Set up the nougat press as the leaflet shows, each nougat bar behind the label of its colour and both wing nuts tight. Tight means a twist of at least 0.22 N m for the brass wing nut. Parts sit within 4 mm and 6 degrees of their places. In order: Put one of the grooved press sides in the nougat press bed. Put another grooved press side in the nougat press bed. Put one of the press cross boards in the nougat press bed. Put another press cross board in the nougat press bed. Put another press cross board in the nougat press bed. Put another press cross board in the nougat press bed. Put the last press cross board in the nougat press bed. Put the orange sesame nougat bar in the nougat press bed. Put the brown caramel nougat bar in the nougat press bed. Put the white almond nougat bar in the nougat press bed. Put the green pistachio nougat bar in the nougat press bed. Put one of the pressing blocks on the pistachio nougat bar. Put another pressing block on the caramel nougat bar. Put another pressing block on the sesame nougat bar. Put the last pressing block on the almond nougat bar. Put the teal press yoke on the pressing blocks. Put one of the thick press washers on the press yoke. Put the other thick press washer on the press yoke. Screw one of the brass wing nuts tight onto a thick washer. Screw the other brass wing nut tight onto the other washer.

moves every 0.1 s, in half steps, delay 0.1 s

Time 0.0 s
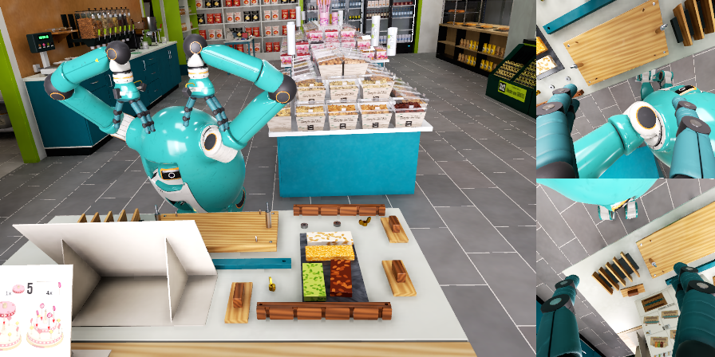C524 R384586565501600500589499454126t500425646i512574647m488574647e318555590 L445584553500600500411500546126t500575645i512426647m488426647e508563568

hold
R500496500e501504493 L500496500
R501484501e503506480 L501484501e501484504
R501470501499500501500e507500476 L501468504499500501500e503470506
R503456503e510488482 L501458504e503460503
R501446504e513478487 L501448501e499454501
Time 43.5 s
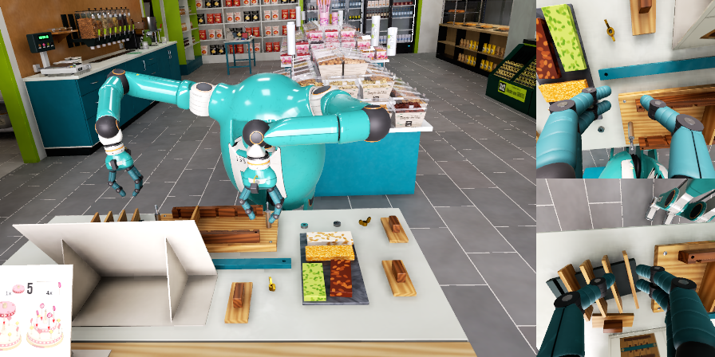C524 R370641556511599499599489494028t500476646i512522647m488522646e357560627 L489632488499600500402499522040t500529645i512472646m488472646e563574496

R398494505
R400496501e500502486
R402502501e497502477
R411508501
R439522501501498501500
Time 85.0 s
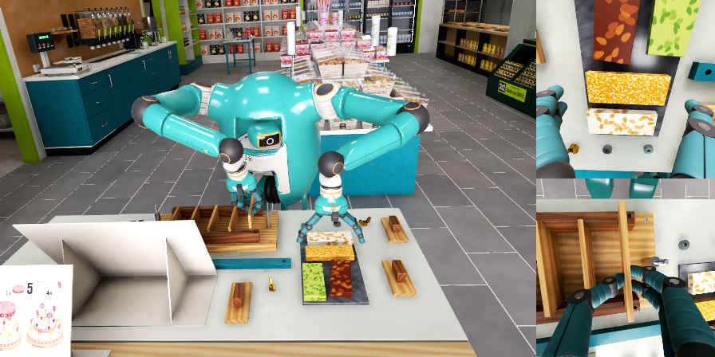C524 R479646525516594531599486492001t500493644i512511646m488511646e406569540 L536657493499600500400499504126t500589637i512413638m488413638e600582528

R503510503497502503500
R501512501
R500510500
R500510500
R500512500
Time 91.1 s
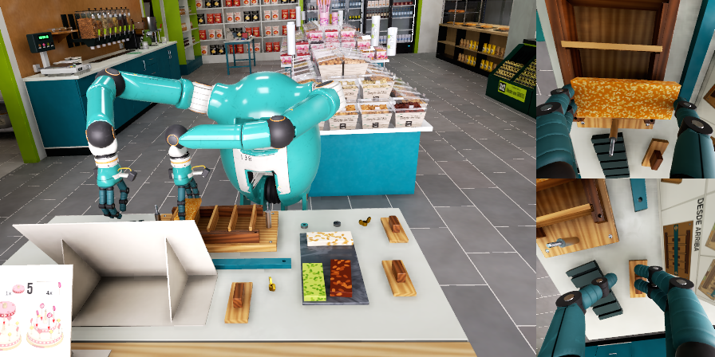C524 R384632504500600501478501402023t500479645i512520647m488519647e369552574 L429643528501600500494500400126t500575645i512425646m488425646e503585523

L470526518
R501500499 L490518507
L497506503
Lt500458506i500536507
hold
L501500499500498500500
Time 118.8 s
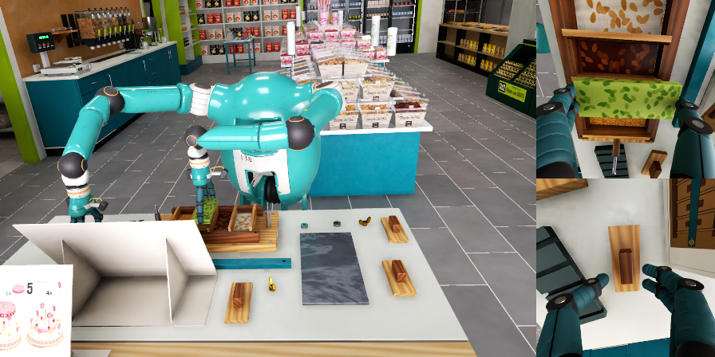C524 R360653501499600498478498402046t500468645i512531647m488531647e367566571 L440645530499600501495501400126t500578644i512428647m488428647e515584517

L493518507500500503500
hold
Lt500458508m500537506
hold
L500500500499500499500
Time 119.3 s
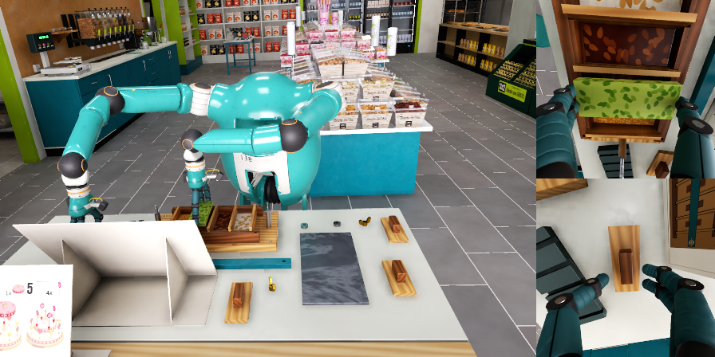C524 R360653501499600498478497402046t500468645i512531647m488531647e367566571 L437649533498600501495501400126t500578644i512428647m488428647e512586518

L503502503497500497500
L504504504496500496500
L503506503496500496500
L501508501
L500510500
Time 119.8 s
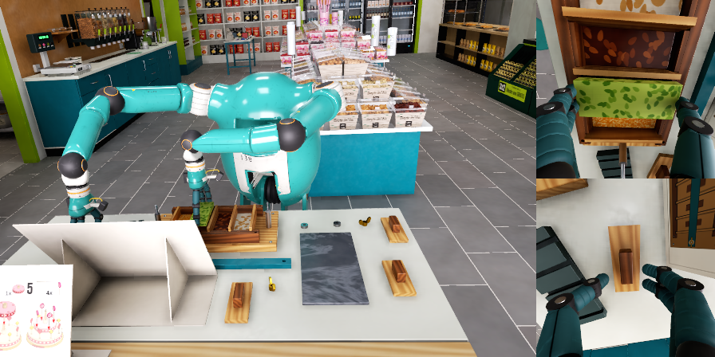C524 R360653501499600498478497402046t500468645i512531647m488531647e367566571 L438650533501600498495499400126t500578644i512428647m488428647e511586519

L500512500
L501512501
L501510501
L500510500
L500510500
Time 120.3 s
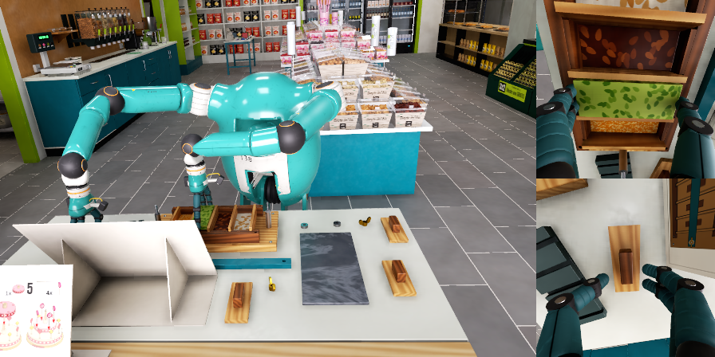C524 R360653501499600498478497402046t500468645i512531647m488531647e367566571 L438653533501600498495498400126t500578644i512428647m488428647e510588519

L500508500
L500498500
L500498500t500459508m500538506
hold
hold
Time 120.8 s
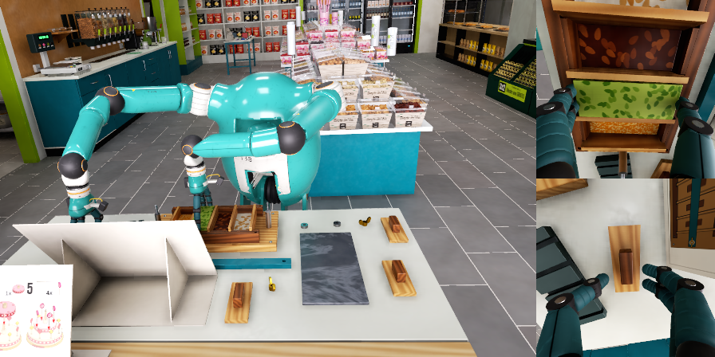C524 R360653501499600498478498402046t500468645i512531647m488531647e367566571 L438654533501600499495499400126t500578644i512428647m488429647e511588519

hold
hold
R499512499t500505500i500495500m500495500 Lt500474507i500520505m500525505
R499524499499500499500 L500498500t500494503i500504502m500506502
R500532497t500505500i500494500m500495500 Lt500501500i500499500m500499500
R499532499497500500500t500505500i500494500m500495500 Lt500501499i500498499m500497499
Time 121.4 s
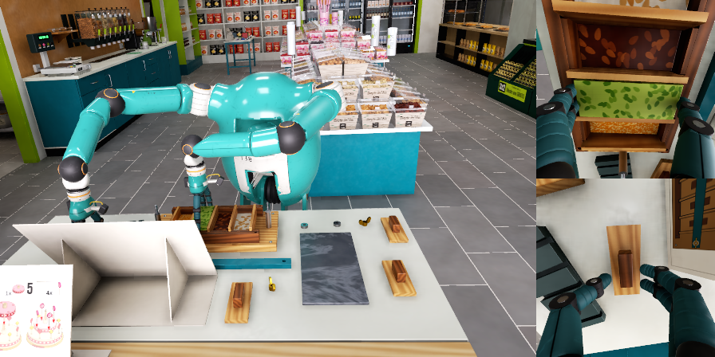C524 R359657501500600497478497402038t500472645i512527647m488527647e367567570 L438653533501600499495499400126t500580643i512428647m488428647e510588519

R500528500t500505500i500494500m500495500 Lt500502498i500497498m500496498
R501520501t500505500i500494500m500495500 L500496500t500505497i500494497m500494497
Rt500505500i500494500m500495500 L507478499500504500500t500508495i500489494m500489494
R500502500t500505500i500494500m500495500 L518458496501508499500t500505496
Rt500505500i500497500m500495500 L550458485501516499500t500502498i500493496
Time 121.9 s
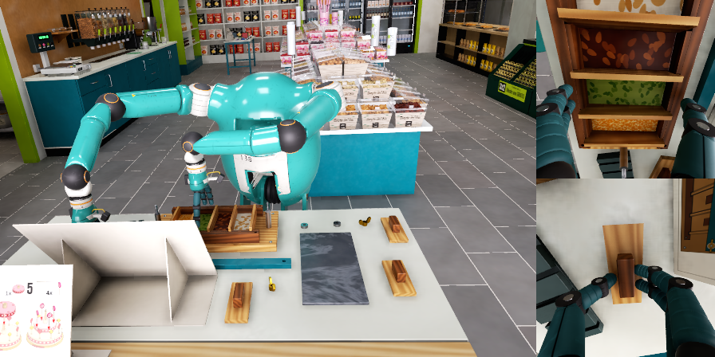C524 R359662501500600496478496402023t500480645i512518647m488520647e367571570 L439650533501600498493498400126t500586639i512419643m488419643e511587519

Rt500502500i500500499m500495500 L581468473501526499500m500497498
Rt500501500i500498499m500499500 L598478468501530499500
Rt500513495i500488496m500491497 L601484468501530499500
Rt500525488i500479492m500481492 L603488468501530499500
Rt500533480i500472487m500474487 L603492468501530499500
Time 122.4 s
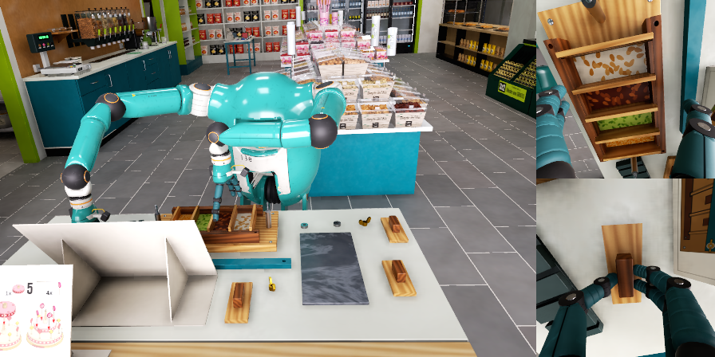C524 R359662501500600496478496402017t500482645i512516647m488517647e367571570 L463642526501600498468499405126t500587638i512415640m488415640e532582511

R500494500t500532481m500475488 L602492466500530497500
R501486499500498500500 L601492468500530497500
R501472499500490500500t500531482 L601492465503530497500
R503462500500480500500 L602494464503530497500
R510452501500464500500 L602494461501530499500
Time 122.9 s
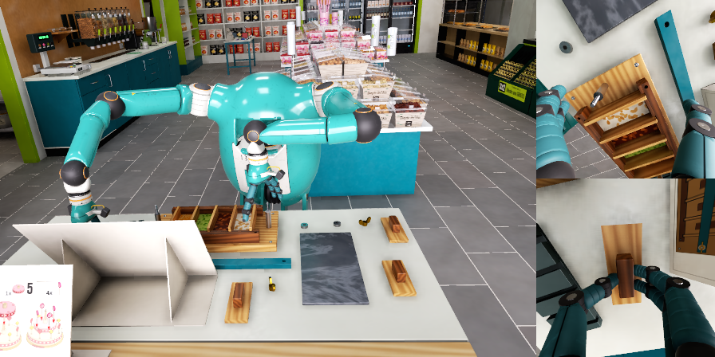C524 R360659500500600496482496402015t500484644i512516646m488516646e366569570 L488641518501600498445500417126t500587638i512415640m488415640e561579510

R518446501500450500500e497470511 L599494458501530499500
R531450503500444500500e499470510 L596492455501530499500
R542458503500442500500e499476510 L596492452501530499500
R551468503501442499500e501482507 L595492451501530499500
R557474503501442499500e503486503 L594492447501530499500
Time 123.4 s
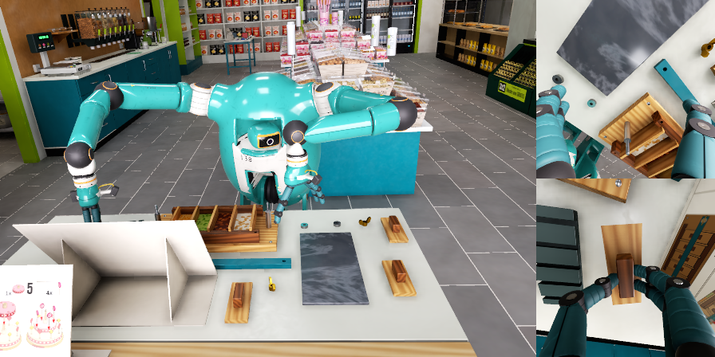C524 R368645501502600496532495406015t500484644i512516646m488516646e365562574 L518638504502600499422501438126t500587638i512415640m488415640e588575519

R559482503500442500500e503488500 L591492444500530497500
R561490504500442500500e503492497 L592494442500532497500
R562492506500442500500e504494496 L591494441501532499500
R562490506500442500500e506494494 L588492438501530499500
R562494509501442499500e507496493 L588492438501530499500
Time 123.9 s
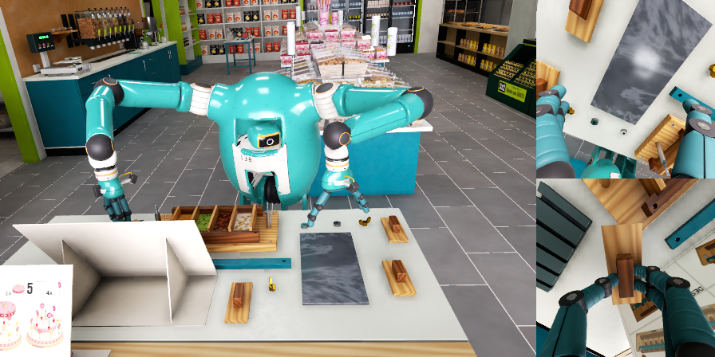C524 R385641503503600497578496437015t500484644i512516646m488516646e366559574 L543636489502600500407502463126t500587638i512415640m488415640e603571530

R562496512501442499500e507496490 L589496439501532499500
R561494513499442499500 L589496437501532499500
R564496519500444500500 L588500438501530499500
R569490524500458500500 L584498439500530500500
R578490533501474499500 L577506447501528499500
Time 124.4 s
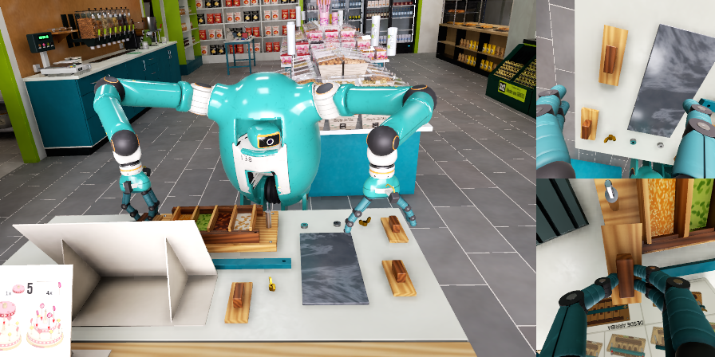C524 R402639507504600499599496486015t500484644i512516646m488516646e368558572 L568635472502600501400502491126t500587638i512415640m488415640e606571534

R583492544501488499500m500474487e510482493 L552520462500520497500
R588490551 L530526479499512499500
R585490557 L511518492
R582492560
R579498560
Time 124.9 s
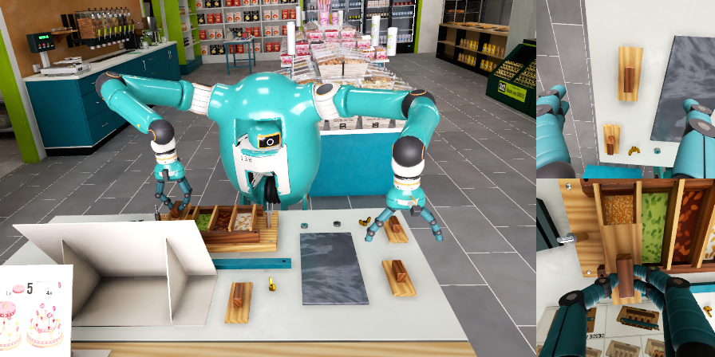C524 R425637521504600500600496495015t500484644i512516646m488516646e371554570 L578639464503600501400503504126t500587638i512415640m488415640e605574532

R572506553e523490477
R551518537
R525526520
R508522509
R501508501
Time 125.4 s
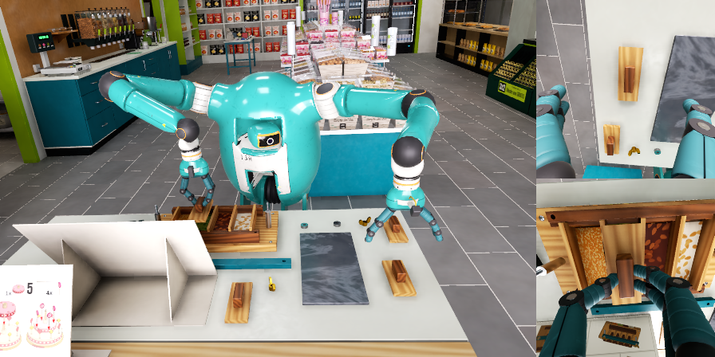C524 R439641531504600500600496494015t500484644i512516646m488516646e375553564 L578640464503600501400503504126t500587638i512415640m488415640e605574532

hold
hold
hold
R500504500499500499500
R499508501500500497500
R499510501
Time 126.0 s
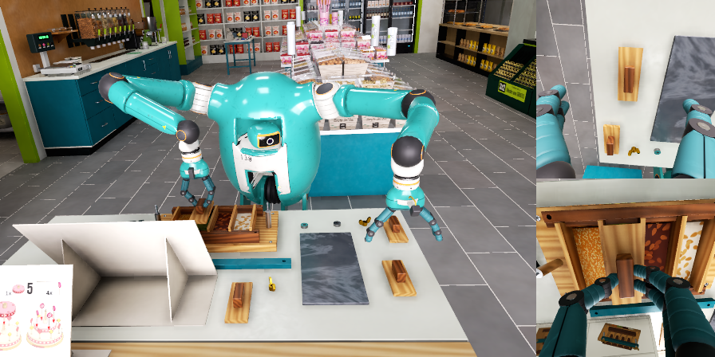C524 R439642532505600500600495494015t500484644i512516646m488516646e375554564 L578639464503600500400503504126t500587638i512415640m488415640e605573532

R500510500
R501512501
R501512501
R500510500
R499510499
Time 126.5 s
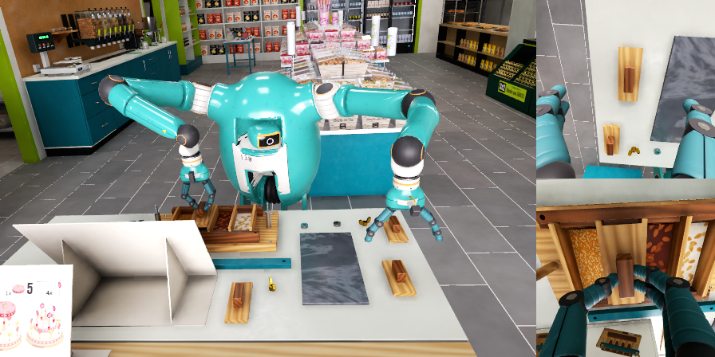C524 R439645532506600500600494494015t500484644i512516646m488516646e375556564 L578639464503600501400503504126t500587638i512415640m488415640e605573532

R500510500
R500510500
R500510500
R500512500
R500512500
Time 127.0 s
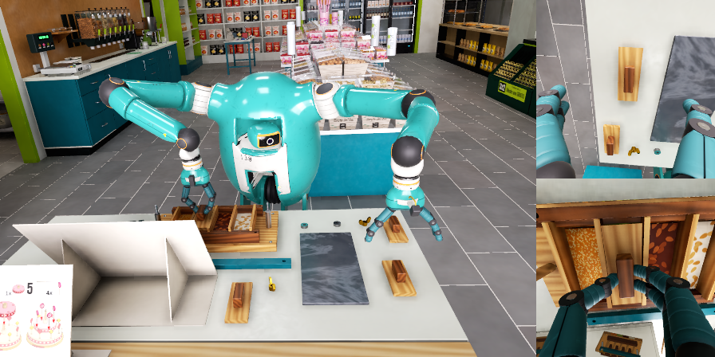C524 R439648532506600500600494494015t500484644i512516646m488516646e375558563 L578639464503600500400503504126t500587638i512415640m488415640e605573532

R501510501
R501510501
R500510500
R499510501
R499510501
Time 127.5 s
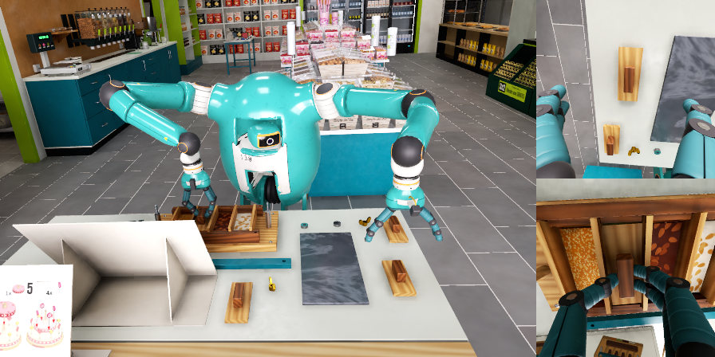C524 R439651532506600500600494494015t500484644i512516646m488516646e375560562 L578639464503600500400503504126t500587638i512415640m488415640e605573532

R500506500
hold
hold
R500498500t500516493i500486495m500486494 L500506500t500491506i500510506m500509506
R500492500t500500501i500499500m500499500 L500510500t500488507i500514506m500513506
R500484500t500499500i500501500m500501500e499486504 L500512500t500487506i500514506m500514506
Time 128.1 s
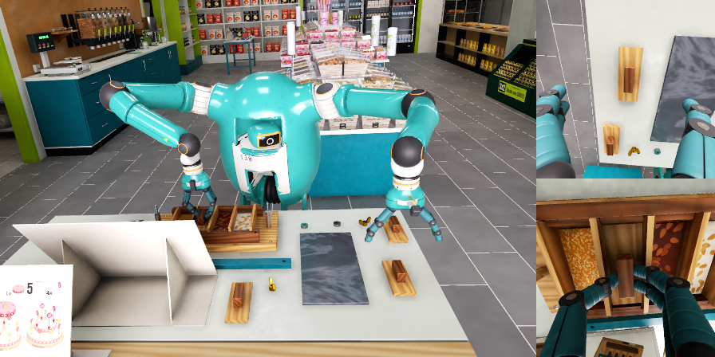C524 R439652532506600500600494494016t500483645i512516646m488516646e375560562 L578640464503600501400503504126t500585640i512416641m488416641e605574532

R500478500499502499500t500498500i500503500m500503500e499482507 L500512500t500490502i500511502m500512502
R499476499500510500500t500498499i500503500m500504500 L500514500i500512501m500511501
R499472499500520500500t500493500i500509500m500508500 L500516500t500497500i500512500m500512500
R496474496500536500500t500489500i500512500m500511500 L500520500t500497500i500511500m500512500
R492478494501550499500t500490500m500509500 L500520500t500490500i500511500m500512500
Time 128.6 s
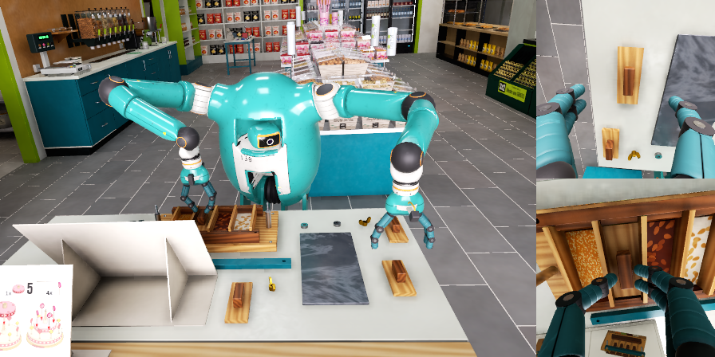C524 R439646532506600499599494487026t500478645i512521647m488521647e375556563 L578644464503600500400503504115t500570645i512438647m488437647e605575532

R486480491500556497500t500494500m500506500 L500520500t500489500i500511500m500512500
R484480490500558497500e496484516 L500518500t500490500i500511500m500512500
R484482490501558499500 L500516500t500491500i500511500m500512500
R483484489500558500500 L500516500t500491500i500512500m500512500
R480486489500558500500 L500516500t500491500i500512500m500512500
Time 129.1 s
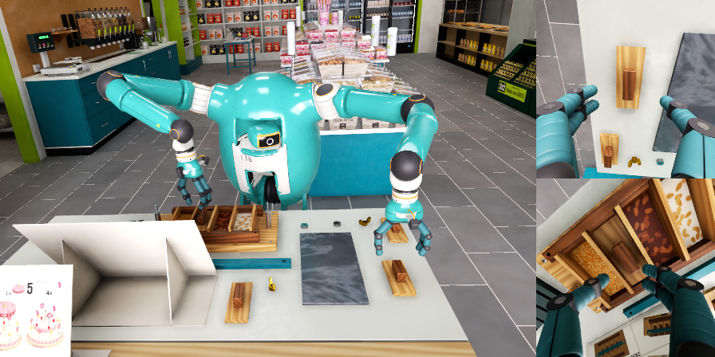C524 R436641530507600497582492443045t500469645i512531647m488531647e373553568 L578648464503600500400503504086t500557646i512453647m488454647e605577532

R479484487501558499500 L500510500t500490500i500510500m500505500
R480486489501560499500 L500508500t500490500i500505500m500505500
R482488487501560499500e501486507 L500506500t500490500i500504500m500504500
R482488487501558499500 Lt500489500
R482486487501558499500 Lt500496499i500505499m500504499
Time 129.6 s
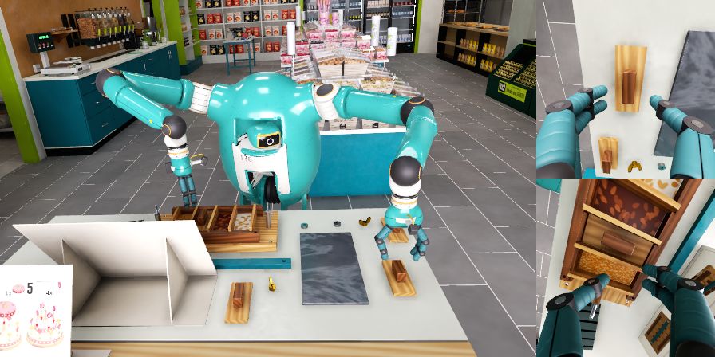C524 R430637526505600495533493406045t500469645i512531647m488531647e371550571 L578652464503600501400503504057t500541646i512467647m488467647e605579531

R480488489503558500500 L500500500t500486497i500513497m500513497
R479488487503558500500 Lt500497500i500501500m500502500
R477490486501558499500 Lt500499501i500496501m500496501
R480490486501560499500
R480488486503560500500e504488501
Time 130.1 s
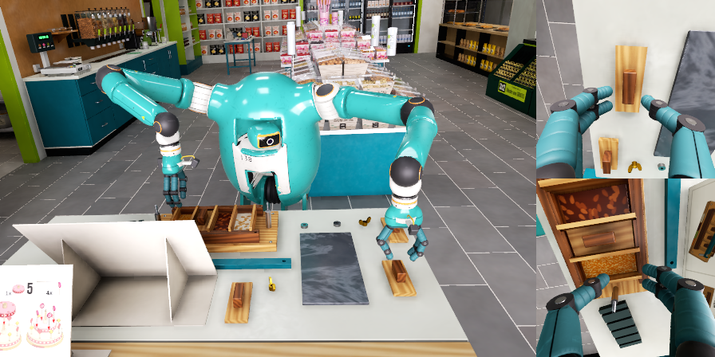C524 R425634523503600495484495401045t500469645i512531647m488531647e370549573 L578652464503600500400503504039t500530645i512474646m488474646e605579531

R480488486503558500500e504488501 Lm500499500
R480490486501558501500e503488503
R479492487503558500500
R479490487503558500500
R479492487503558500500
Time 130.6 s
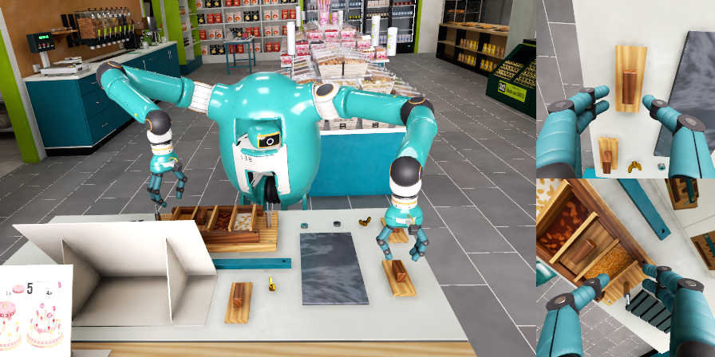C524 R419631519501600496433497426045t500469645i512531647m488531647e371547573 L578652464503600500400503504046t500532646i512470647m488469646e605579531

R479492484501558499500
R477494486501558499500
R479500487503556500500e506492497
R483506489503550500500
R489512491503536500500
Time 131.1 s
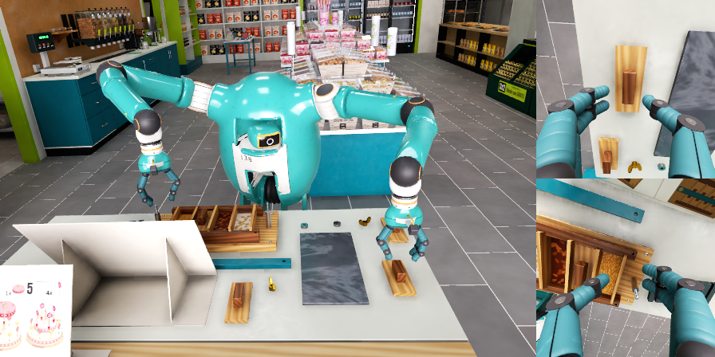C524 R413629515501600498404500472045t500469645i512531647m488531647e372546573 L578652464503600501400503504046t500532646i512470647m488469646e605579531

R494520497503522500500
R500514500500510500500
hold
R500500500
hold
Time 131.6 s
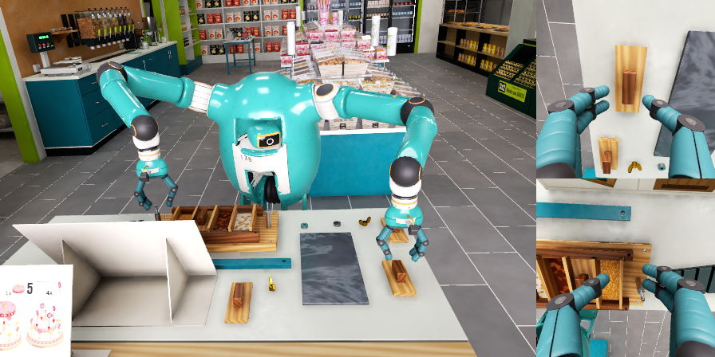C524 R411632514500600500400500497045t500469645i512531647m488531647e372547572 L578652464503600501400503504046t500532646i512470647m488469646e605579531

L500502500t500496500i500504500m500504500
L496512499500502500500t500495500i500505500m500505500
L493524499t500495500i500505500m500505500
L494534497t500495500i500505500m500505500
L497536500t500495500i500505500m500505500
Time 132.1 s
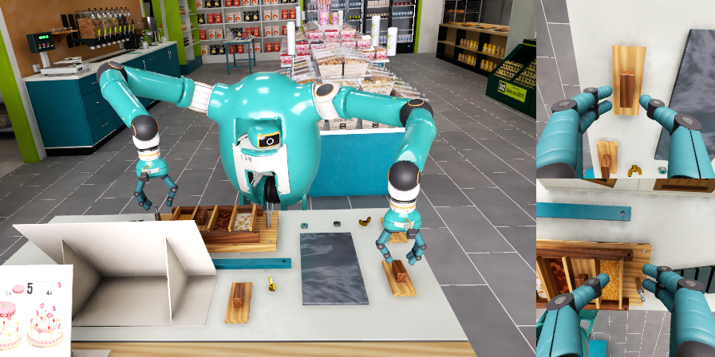C524 R411632513500600500400500497045t500469645i512531647m488531647e372547572 L577656464503600501400503505036t500527646i512474647m488474646e604580531

L499530501t500495500i500505500m500505500
L500522500t500495500i500505500m500505500
L500512500t500495500i500505500m500505500
Lt500495500i500505500m500505500
Lt500495500i500505500m500505500
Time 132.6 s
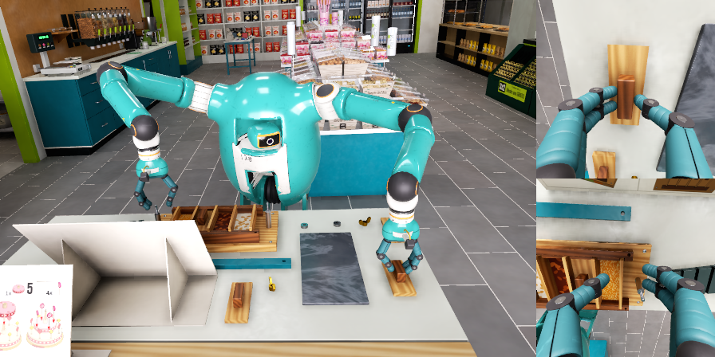C524 R411632513500600500400500496045t500469645i512531647m488531647e372547572 L577662464503600501400503505021t500519646i512481647m488481646e603583530

Lt500499500i500501500m500501500
Lt500487495i500510496m500509497
Lt500475487i500520491m500519492
Lt500467480i500527487m500526487
L500498500
L500494500t500469482i500527487m500526488
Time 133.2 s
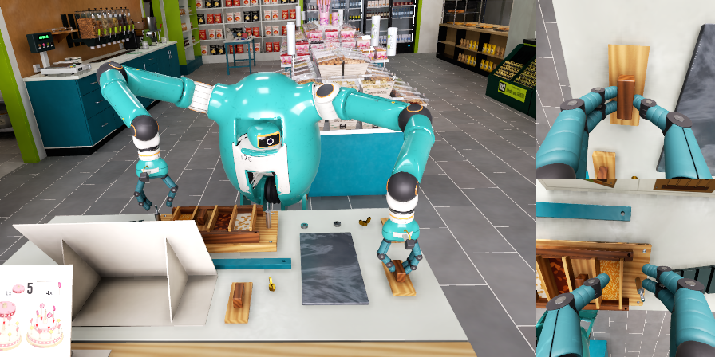C524 R411632513500600500400500496045t500469645i512531647m488531647e372547572 L577662464503600501400503505016t500516645i512483646m488483646e603583530

L500484500
L496466501
L487448504
L463436514
L439436524e499464499
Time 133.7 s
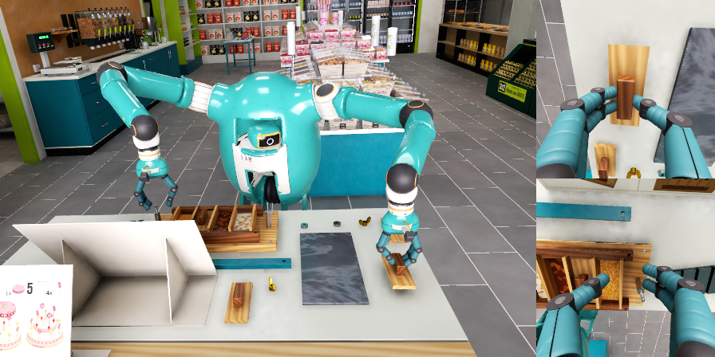C524 R411632513500600500400500496045t500469645i512531647m488531647e372547572 L575655464503600500400503505015t500516644i512483646m488483646e604580531

L419450532
L407464536
L401476539
L399484541
L397490541
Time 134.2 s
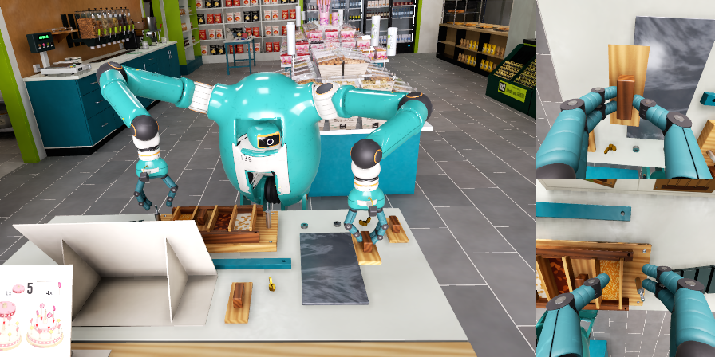C524 R411632513500600500400500496045t500469645i512531647m488531647e372547572 L553642473503600500400503505015t500516644i512483646m488483646e601575528

L399492541
L399494541
L398494542
L398494542e439502467
L397494541e434500467
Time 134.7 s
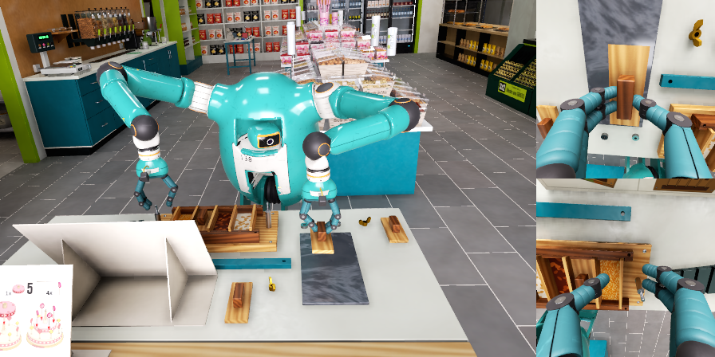C524 R411632513500600500400500496045t500469645i512531647m488531647e372547572 L525640485504600500400504505015t500516644i512483646m488483646e589577520

L398494542
L401496542
L401492542
L401494545
L402494549
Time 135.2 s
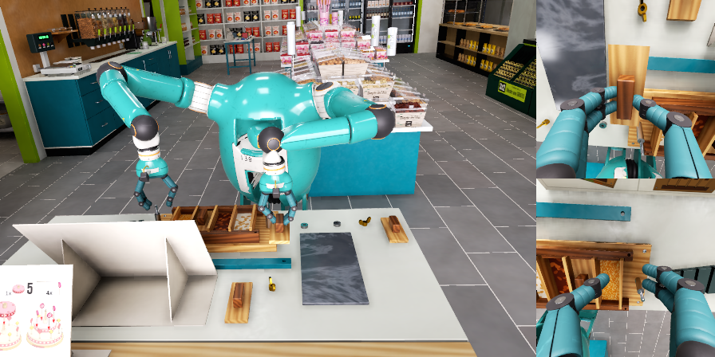C524 R411632513500600500400500496045t500469645i512531647m488531647e372547572 L500639495504600501400504505015t500516644i512483646m488483646e569578511

L404494553499500501500
L408494558
L409494562
L416494569
L423494576
